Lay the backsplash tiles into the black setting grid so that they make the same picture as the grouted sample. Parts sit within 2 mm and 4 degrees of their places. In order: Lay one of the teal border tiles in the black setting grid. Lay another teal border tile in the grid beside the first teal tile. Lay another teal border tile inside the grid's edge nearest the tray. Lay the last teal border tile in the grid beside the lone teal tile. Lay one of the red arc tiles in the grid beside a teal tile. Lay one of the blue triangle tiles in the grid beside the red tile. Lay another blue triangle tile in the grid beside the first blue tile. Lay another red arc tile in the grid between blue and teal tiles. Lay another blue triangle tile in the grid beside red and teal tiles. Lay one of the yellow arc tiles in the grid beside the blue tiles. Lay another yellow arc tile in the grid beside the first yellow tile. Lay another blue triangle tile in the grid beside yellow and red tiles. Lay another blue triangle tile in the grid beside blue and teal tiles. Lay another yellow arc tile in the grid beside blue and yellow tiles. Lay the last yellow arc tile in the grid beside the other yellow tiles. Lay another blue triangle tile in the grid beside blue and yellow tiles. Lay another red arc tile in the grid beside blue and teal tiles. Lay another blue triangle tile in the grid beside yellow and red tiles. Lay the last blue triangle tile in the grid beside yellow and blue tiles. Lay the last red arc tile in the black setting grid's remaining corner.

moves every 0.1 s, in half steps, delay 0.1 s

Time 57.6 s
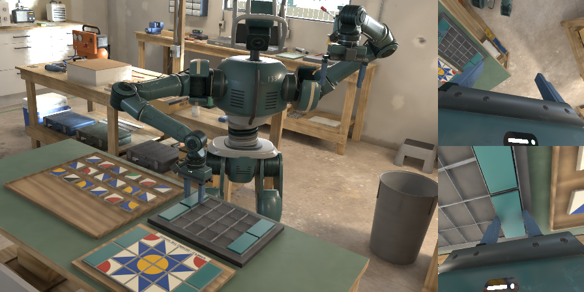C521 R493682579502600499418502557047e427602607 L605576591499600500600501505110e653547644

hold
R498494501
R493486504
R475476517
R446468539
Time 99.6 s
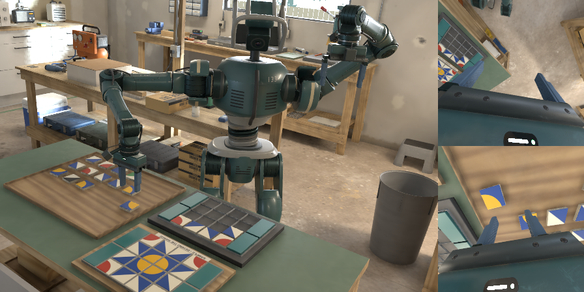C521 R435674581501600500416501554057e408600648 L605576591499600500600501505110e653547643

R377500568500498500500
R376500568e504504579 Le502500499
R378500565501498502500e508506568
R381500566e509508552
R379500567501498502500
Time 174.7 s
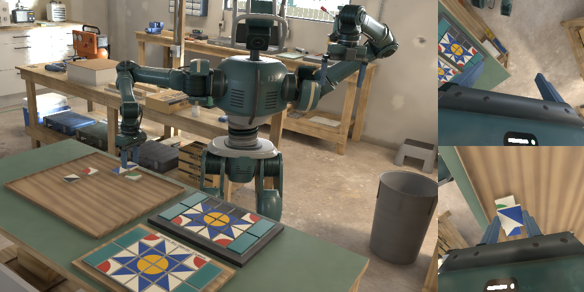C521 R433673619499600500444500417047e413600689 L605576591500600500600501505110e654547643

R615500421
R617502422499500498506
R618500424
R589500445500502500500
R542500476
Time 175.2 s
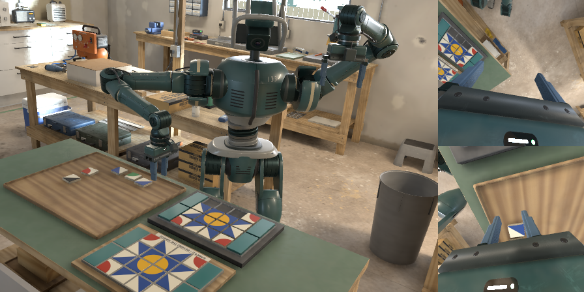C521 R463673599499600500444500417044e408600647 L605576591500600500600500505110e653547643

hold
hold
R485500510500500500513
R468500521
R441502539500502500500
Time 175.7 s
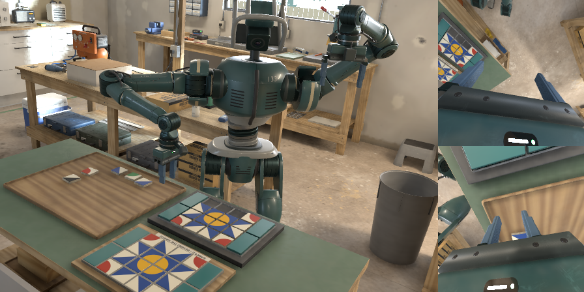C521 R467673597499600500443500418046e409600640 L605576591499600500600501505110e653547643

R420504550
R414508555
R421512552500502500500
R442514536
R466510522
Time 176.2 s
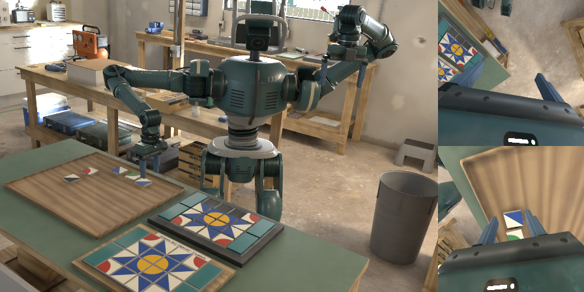C521 R449675608500600500442500419057e407600668 L605576591499600500600501505110e654548643

R487506509500500500500
hold
R500500500
hold
R500502500
R500512500
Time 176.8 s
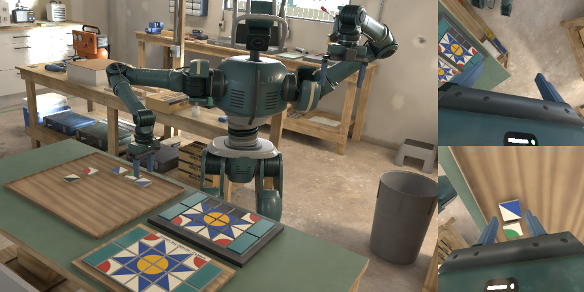C521 R444676611500600500442500419057e408599674 L605576591499600500600501505110e654548643

R501522502500502500500e501504493
R501532502e499506489
R500534500
R500528500
R500518500
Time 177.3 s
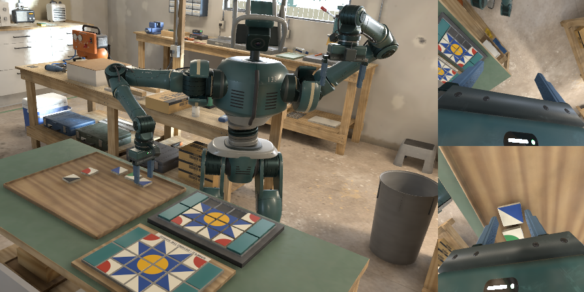C521 R444683611500600500441500419057e408600671 L605576591499600500600501505110e653548643

R500510500
hold
hold
R500498500500500500487
hold
hold
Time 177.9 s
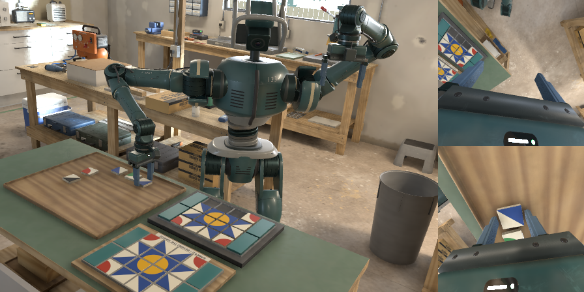C521 R444685611500600500441500419057e408600670 L605576591499600500600501505110e653548643

hold
hold
R500500500500500500495
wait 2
R504486498
R512468492
R539452475
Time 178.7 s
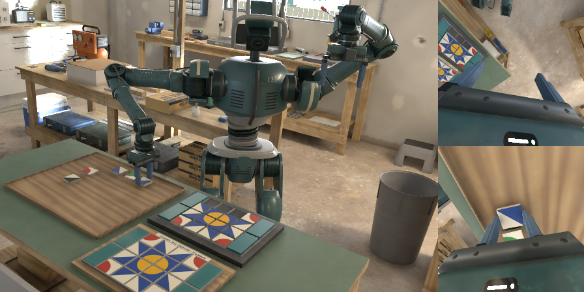C521 R445683611500600500441500419047e408600670 L605576591500600500600501505110e653548643

R569448460
R597458444
R612476434
R619490430e529494328
R621498429500498500500e551488328
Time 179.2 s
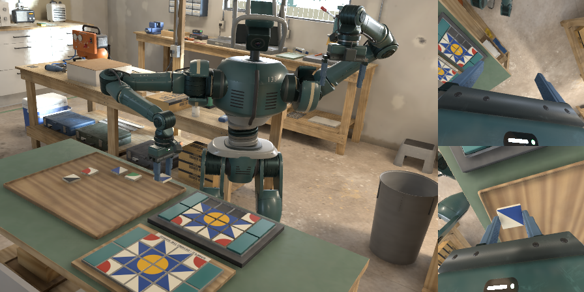C521 R466673599499600500441500419047e408600648 L605576591500600500600500505110e653548643

R623500428
R622502431
R621500429499498498500
R623500428
R621502429
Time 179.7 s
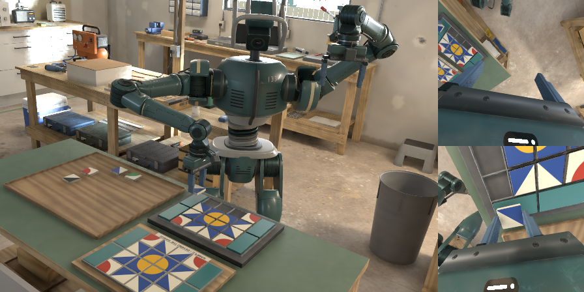C521 R498673580499600500442500418047e427599607 L605576591500600500600500505110e653547643

R618508433e612508420
R615514434499498498500e612510434
R601520439e601514451
R574522455
R542516472
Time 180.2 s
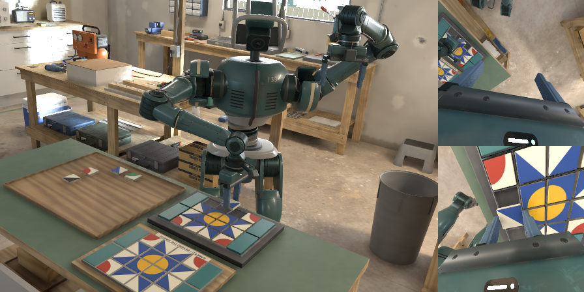C521 R527676564499600501443500418047e456602588 L605577591500600500600500505110e653548643

R517510489
R504504495
hold
hold
R497508499e500496500 Le504490500
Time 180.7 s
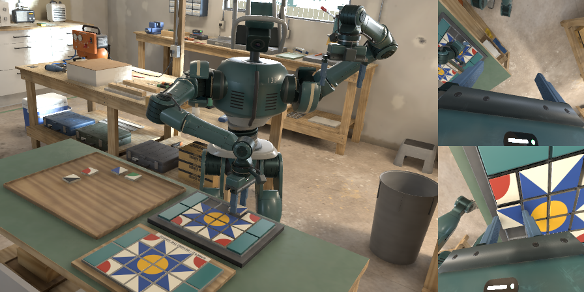C521 R531678561500600500443500418047e462604586 L605576591499600500600501505110e653548643

R497516499
R497516499
R498512501
R499502498
hold
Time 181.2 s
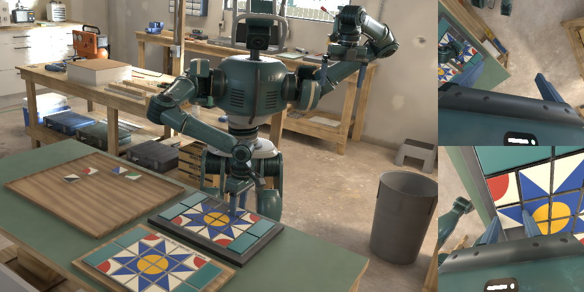C521 R530681561500600500443500418047e462605586 L605577591499600500600501505110e654547643

hold
R500500500500500500510
hold
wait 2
R498496501
R493488504
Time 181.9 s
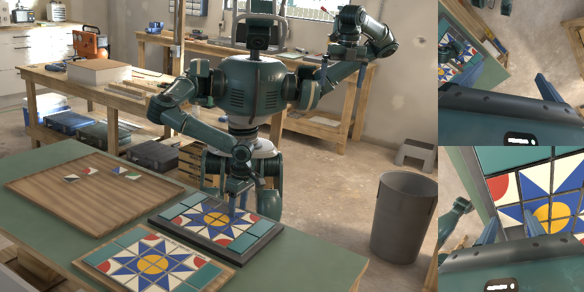C521 R530681561500600500443500418057e462605586 L605576591499600500600501505110e654547643

R473478514
R444472531
R416474546
R399484557
R391492563
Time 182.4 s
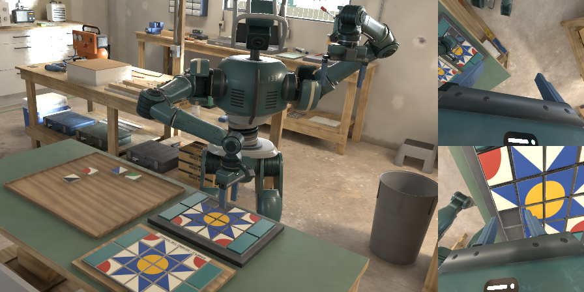C521 R520676567500600500443499418057e451601590 L605576591499600500600501505110e654547643

R390498566
R388500566
R388500566e405488600
R390500566
R391500567
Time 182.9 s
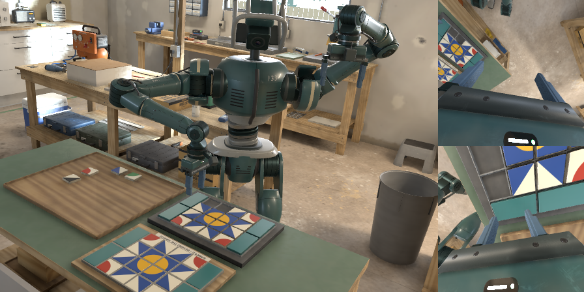C521 R491675583500600500443500418057e424599611 L605576591499600500600501505110e654547643

R392500569
R392500569
R393500571
R393500571
R391500572
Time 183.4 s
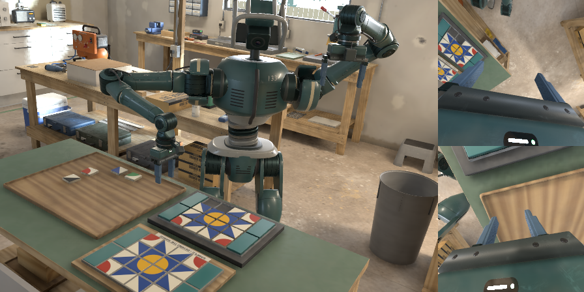C521 R463675601500600500443500418057e408599649 L605576591499600500600501505110e654547643

R392500574e519504663
R393502575
R394504574
R396510574
R403518570e542488586
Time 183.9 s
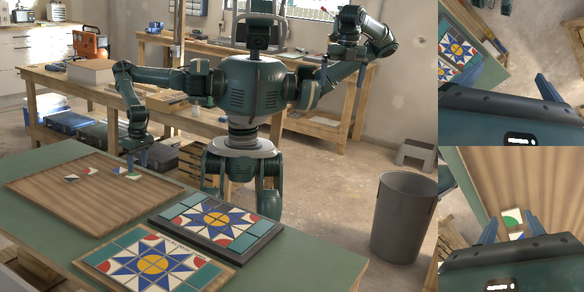C521 R435675620500600500443500418057e413599689 L605576591499600500600501505110e654547643

R424520557e532496558
R449520537
R473514518
hold
R498500501
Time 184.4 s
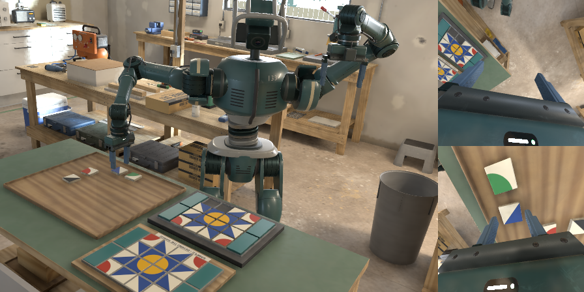C521 R418680632500600500443500418057e420597703 L605576591499600500600501505110e654547643

hold
hold
R502516499
R502528499
R500528500
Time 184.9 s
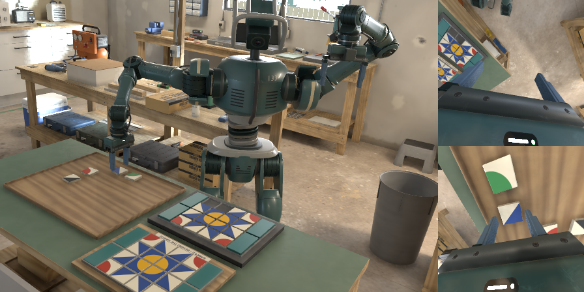C521 R418682633500600500443500418057e420597702 L605576591499600500600501505110e654547643

R500518500
R501508502
hold
hold
R500500500500500500487
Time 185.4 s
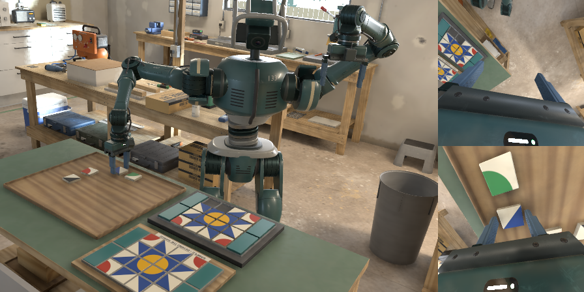C521 R418685633500600500443500418057e419598701 L605576591499600500600501505110e654547643

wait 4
R500500500500500500495
hold
hold
R503486496e504504507
R510468493
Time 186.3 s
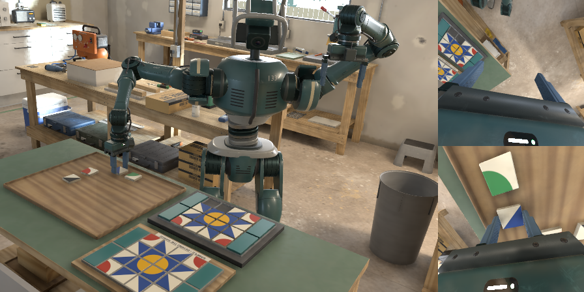C521 R418685633500600500443500418047e419598701 L605576591499600500600501505110e654547643

R534452474
R560448456
R584460436e466510443
R599476429e457514412
R606490426e453514387
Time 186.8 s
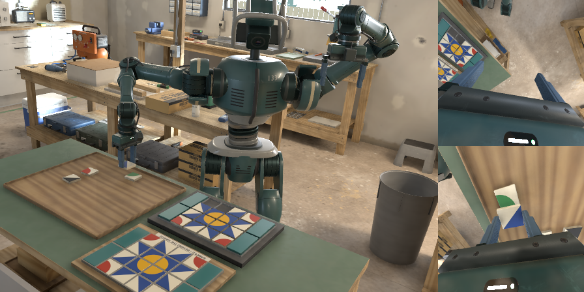C521 R429674624500600500443500418047e416598695 L605577591499600500600501505110e654547643

R607498425
R608502426
R609500428
R609500428
R611500427
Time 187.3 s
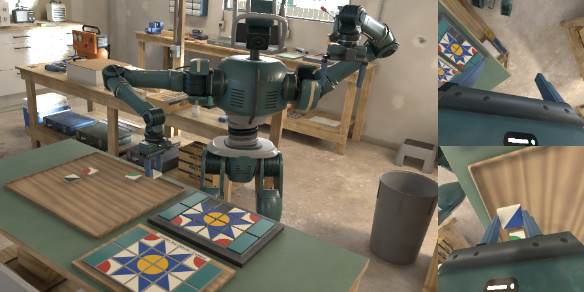C521 R457673605499600500443500418047e407599658 L605576591500600500600500505110e654547643

R612500429e544492336
R616500432e562492345
R612498434e574494363
R613500435e585498376
R615502434
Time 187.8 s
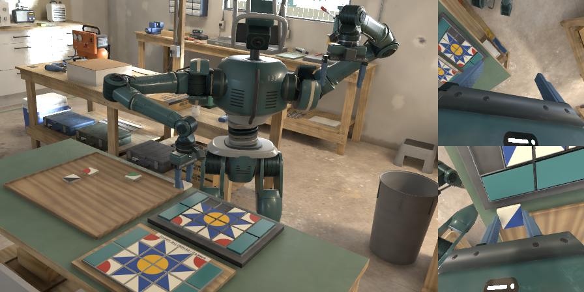C521 R486673588499600500443500418047e420598617 L605577591500600500600500505110e654547643

R615506434
R608512440
R597520448
R571520463
R540516477
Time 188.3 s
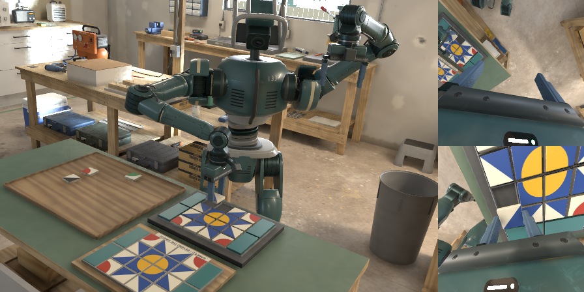C521 R514676572499600501443500418047e445601593 L605576591500600500600500505110e654547643

R515510490
hold
R500500500
hold
R500500500
R500508500
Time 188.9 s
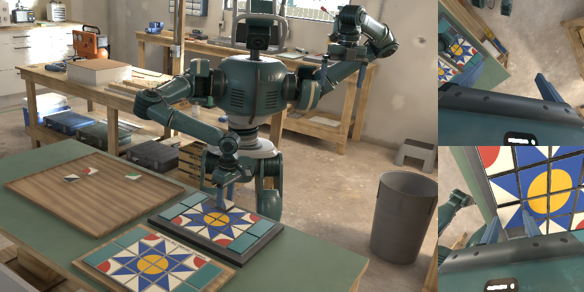C521 R520678569499600500443500418047e450603590 L605576591499600500600501505110e654547643

R499516498
R498516501
R498510501
hold
hold
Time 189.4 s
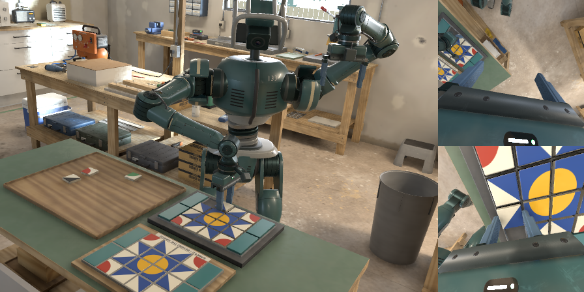C521 R519681569500600500443500418047e451604590 L605576591499600500600501505110e654547643

hold
R500500500501500502510
hold
R500500500500500500500
hold
R498496501
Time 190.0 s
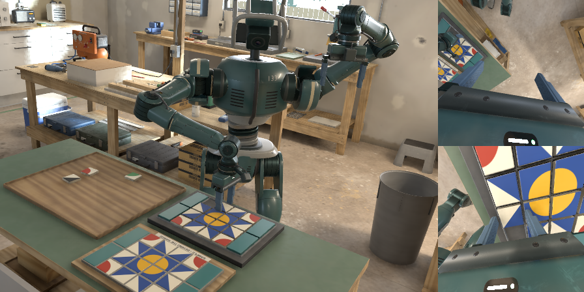C521 R519681569499600500443500418057e451604590 L605576591499600500600501505110e654547643

R493488504
R471478513
R438472528e440474533
R408474540500498500500
R387482551
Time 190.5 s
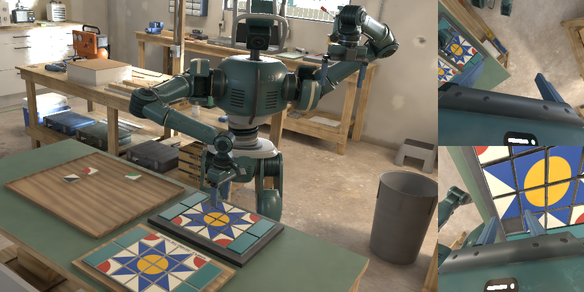C521 R513677572499600500443500418057e444601593 L605576591499600500600501505110e654547643

R378492556500498500500
R376498557500498500500
R374500558
R376500557501498502500
R375500555501496502500
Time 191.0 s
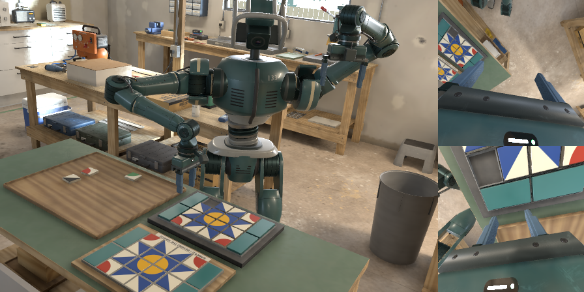C521 R482675586500600500444499417057e418599620 L605577591499600500600501505110e654547643

R374500556
R372500557
R374500558500498500500e486504653
R374500558e503508642
R376500557501498502500e514510628
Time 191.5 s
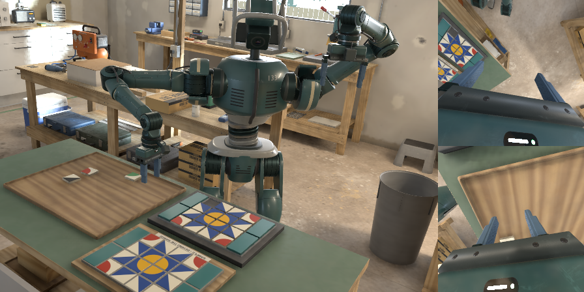C521 R450675600500600500446500416057e407599659 L605577591499600500600501505110e654547643

R375500555501498502500e520504613
R374500558e525500597
R372502557500496500500e526500577
R374504556e524504560
R378510556501496502500e518502540
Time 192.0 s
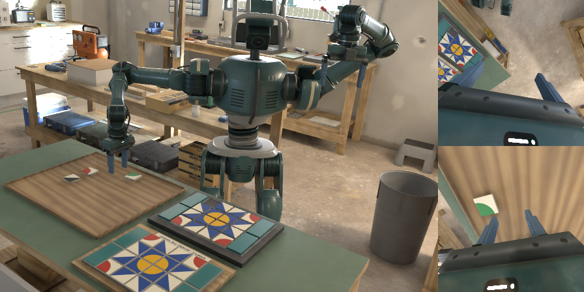C521 R417675614500600500448500415057e412600687 L605576591499600500600501505110e654547643

R387516551e512498528
R408520540e505502511
R441518526
R471512513
hold
